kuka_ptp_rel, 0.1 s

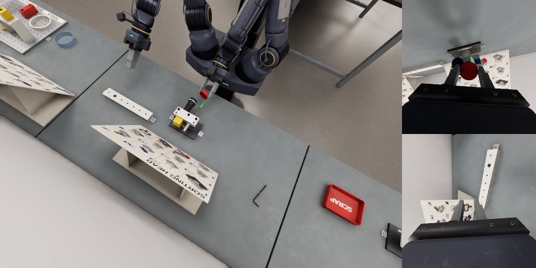R joints -18 0 -17 119 -48 19 -68, 493 -260 1063, 71 0 -70, -69 -18 -70, 24. L joints -100 42 -55 139 70 -19 138, 377 29 969, 80 -1 -61, 21 94 26, 44. Torso joints 494. Base. Camera 838 204 1648, -37 -13 -92, -50 86 9

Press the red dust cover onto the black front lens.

R: PTP_REL {A1 -0.02, A2 0.01, A3 0.01, A4 0.01, A5 -0.09, A6 0.01, A7 0.10}
L: PTP_REL {A1 3.04, A2 2.07, A3 4.86, A4 -1.36, A5 0.10, A6 -2.92, A7 7.09}
L: GRIP(34.5)
